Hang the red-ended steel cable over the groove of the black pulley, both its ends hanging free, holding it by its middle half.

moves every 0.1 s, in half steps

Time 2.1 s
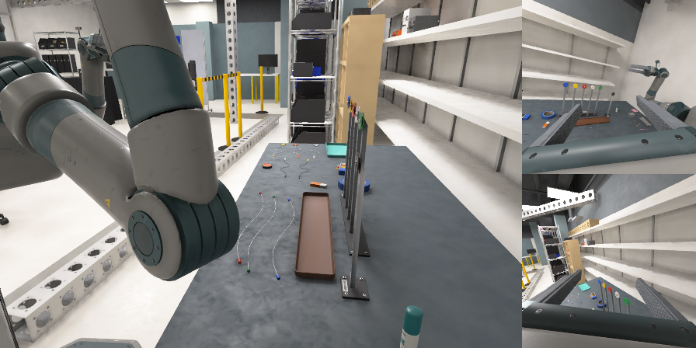C519 R502468404568507573570525433128e476541330 L406493515582507443449464422128e321562580

R497498500 L497498500
R492518509494498503500
R487550523486494506500
R483588539475490509500
R483614547469486513500
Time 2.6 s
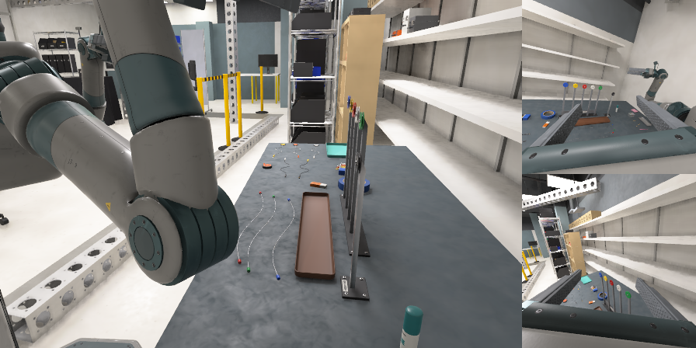C519 R500477408565516574571521433128e475543330 L406493515582507443449464422128e321562580

R489630550465484514500
R498638550464482516488
R503640549461482516500
R506640549461482516474
R505638551461484516500
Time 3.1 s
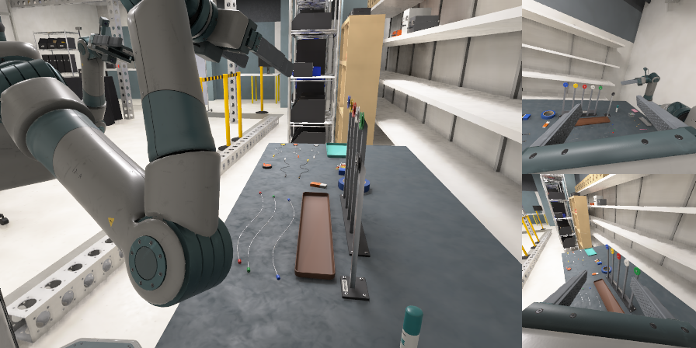C519 R501505418553541574577512438102e473552333 L407493515582507443449464422128e321562580

R502636554462484517487e485510489
R498634558462484517500
R495632561464484516487
R488630563464484516500
R483628566465484514487
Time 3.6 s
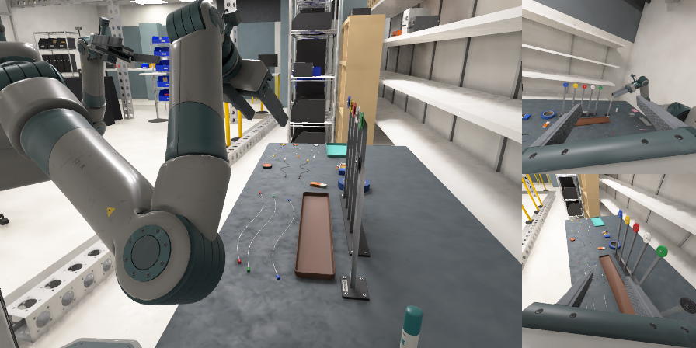C519 R501533431539565565583506444063e471552331 L407493515582507443449464422128e321562580

R476622565465486514500
R468616561467486513500
R464612554469486513488e538468532
R455612551469486513500e545516569
R447616552468486514487e549554597
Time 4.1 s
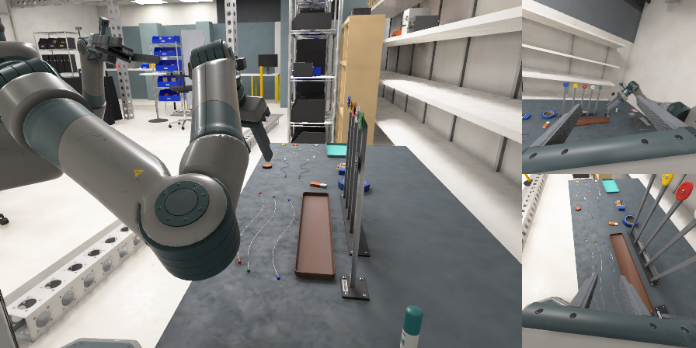C519 R494557443527582551588502452038e477544333 L406493515582507443449464422128e321562580

R440618548468486514500e541566603
R438620543467484513486e535560601
R444622540465484514500e531546594
R458622540467484513500e526536587
R476620543472488512500e516542577
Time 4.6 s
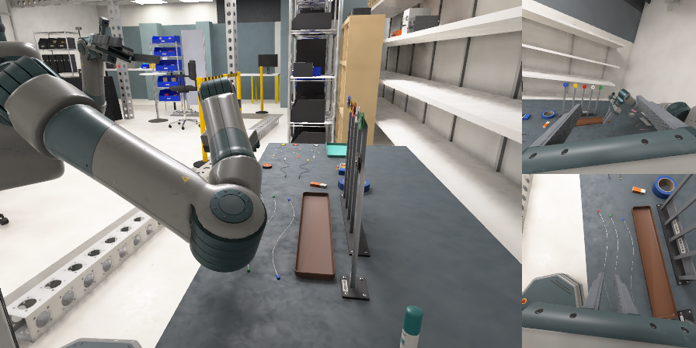C519 R484582452514594532592500461024e485555353 L406493515582507443449464422128e321562580

R490612543479490508500e503552565
R499594540
R501572531496498502497
R501542517
R500518508500500500500
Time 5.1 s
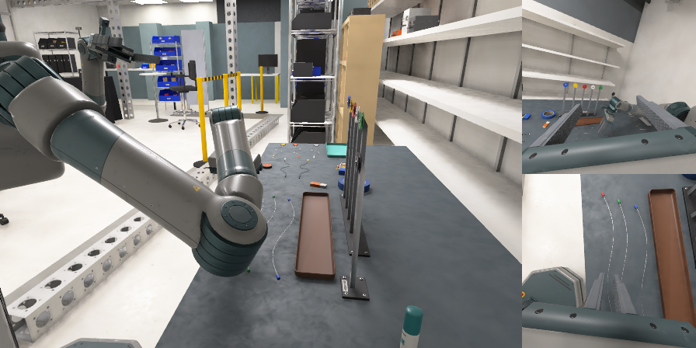C519 R484599459510596526593500464021e484563362 L406493515582507443449464422128e321562580

R499504501
hold
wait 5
R497496497
hold
hold
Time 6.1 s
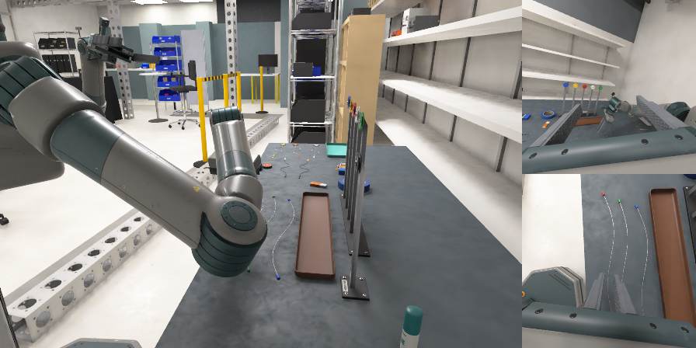C519 R484599459510596526593500464021e484564362 L406493515582507443449464422128e321562580

hold
R500516508489500503497
R502534515476500508500e518508566
R504552523465500514497e528500591
R505558521461498516500e531490594
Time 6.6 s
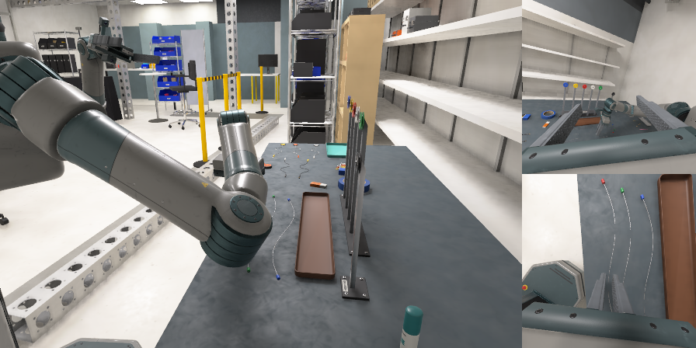C519 R484605461504599513593501464015e486565370 L406493515582507443449464422128e321562580

R503558517468498511500e527484574
R500554508478498507500e519484547
R500544503489500503500e509490522 L496498496
R499534499
R501520499
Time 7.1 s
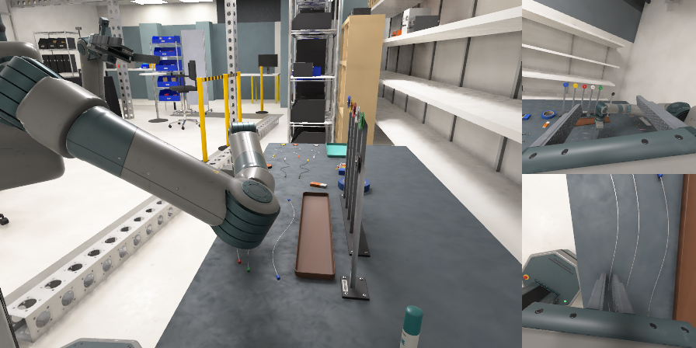C519 R485615463500600500594500465015e490562379 L406493515582507443449464422128e321562580

hold
R500506500
R500506500500500500497
hold
R499506499500500500497
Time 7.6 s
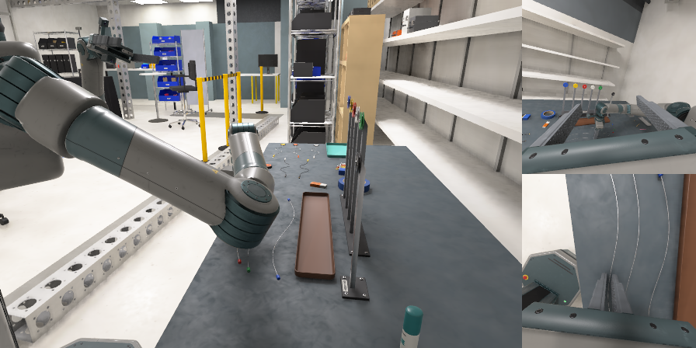C519 R485615463500600500594500465008e490562379 L406493515582507443449464422128e321562580

hold
R499506499500500500497
hold
R499506499500500500497
hold
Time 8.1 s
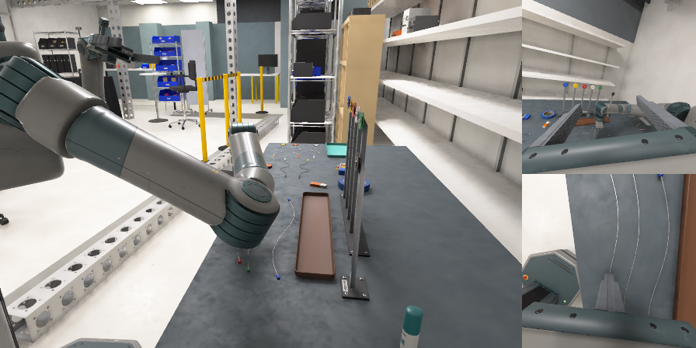C519 R485615463500600500594500465000e490562380 L406493515582507443449464422128e321562580

hold
R500488497e508482497
R503470494e518462495
R505442491503500500500e525444491
R504418490504498498500e531428485
R505398488508496497500e527424479
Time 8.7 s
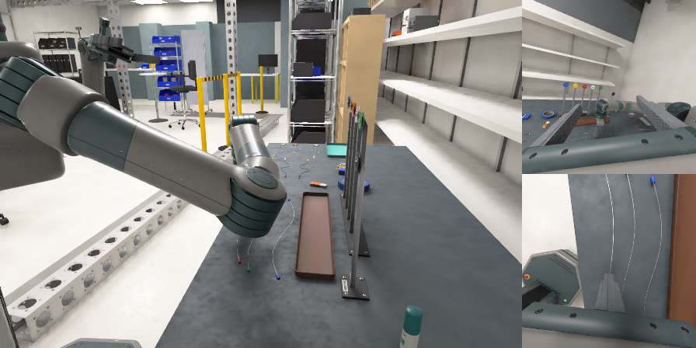C519 R486608462500600501594500465000e493555378 L406493515582507443449464422128e321562580

R507384487511494497500
R511376483514494497500
R515372478515492498500
R522370471515492498500
R524374462515492498500
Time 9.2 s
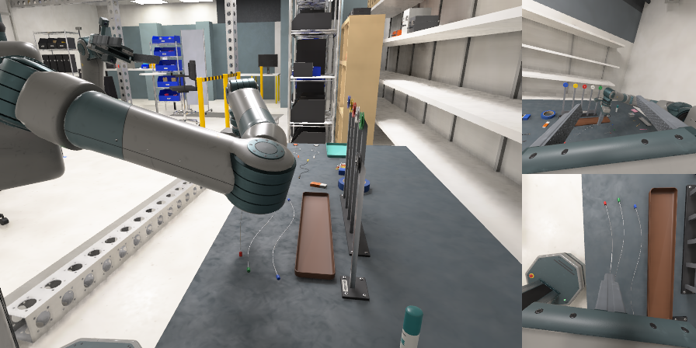C519 R488583459503599510595501469000e496540371 L406493515582507443449464422128e321562580

R529378454514492497500
R535384445515492495500
R541392435515492495500
R547402426515492495500
R552412417514492497500
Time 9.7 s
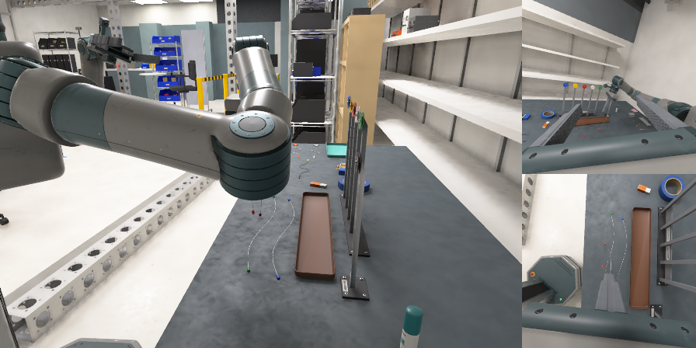C519 R496561447505598521597501475000e494528355 L406493515582507443449464422128e321562580

R556422410514492497500
R560432403514492497500
R563442400517492497500
R565450397515494495500
R565456394515494495500
